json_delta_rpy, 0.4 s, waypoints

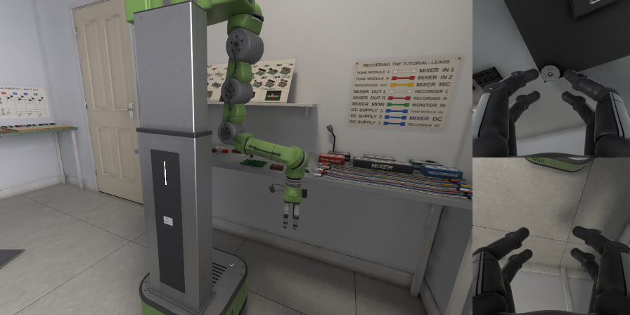R 36 -434 660, 0 0 -100, 98 22 0, 60, tips 18 -38 147, 18 38 147, -18 38 147, -18 -38 147. L 500 418 868, 7 -3 -100, 39 92 0, 34, tips 19 25 147, 18 -25 147, -18 -25 146, -18 24 146. Base. Camera -764 -577 1107, 87 42 -24, 44 -90 2

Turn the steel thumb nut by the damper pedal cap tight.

{"right": {"position": {"x": -0.2, "y": -0.7, "z": -0.5}, "rotation": {"roll": -0.4, "pitch": 0.3, "yaw": 0.0}, "thumb": {"thumb_x": 0.0, "thumb_y": -0.4, "thumb_z": 0.0}, "index": {"index_x": 0.0, "index_y": 0.3, "index_z": 0.0}, "middle": {"middle_x": 0.0, "middle_y": 0.3, "middle_z": 0.0}, "ring": {"ring_x": 0.0, "ring_y": -0.3, "ring_z": 0.0}}, "left": {"position": {"x": -2.4, "y": 15.7, "z": -0.3}, "rotation": {"roll": 0.1, "pitch": 0.2, "yaw": 52.7}, "grip": 0.28, "thumb": {"thumb_x": 0.0, "thumb_y": 0.1, "thumb_z": 0.0}, "index": {"index_x": 0.0, "index_y": -1.0, "index_z": 0.0}, "middle": {"middle_x": 0.0, "middle_y": 0.5, "middle_z": 0.0}, "ring": {"ring_x": 0.0, "ring_y": 0.3, "ring_z": 0.1}}, "base": {"forward": 0.5, "left": -0.5, "turn_left": 0.0}}
